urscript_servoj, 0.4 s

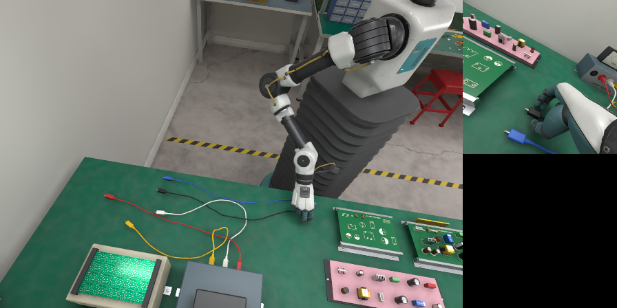R joints -43 24 109 -18 -32 75, 235 -356 16, 17 15 -97, 81 -59 5, 27, tips 15 26 124, 24 69 126, 7 69 125, -10 40 66, -21 39 60. Torso joints 417. Base. Camera 441 -851 870, -53 32 -78, 43 90 8
servoj([-0.7498, 0.4217, 1.9082, -0.3154, -0.5666, 1.3024])
rq_move(183)
set_thumb([0.015, 0.026, 0.124])
set_index([0.024, 0.069, 0.126])
set_middle([0.007, 0.069, 0.125])
set_ring([-0.010, 0.040, 0.066])
set_little([-0.021, 0.039, 0.060])
set_torso([0.417])
set_base([0.000, 0.000, 0.0000])

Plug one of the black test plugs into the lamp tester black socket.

servoj([-0.7473, 0.4140, 1.9120, -0.3145, -0.5893, 1.3031])
rq_move(255)
set_thumb([0.022, 0.079, 0.096])
set_index([0.020, 0.037, 0.114])
set_middle([0.005, 0.039, 0.112])
set_ring([-0.010, 0.040, 0.063])
set_little([-0.020, 0.039, 0.057])
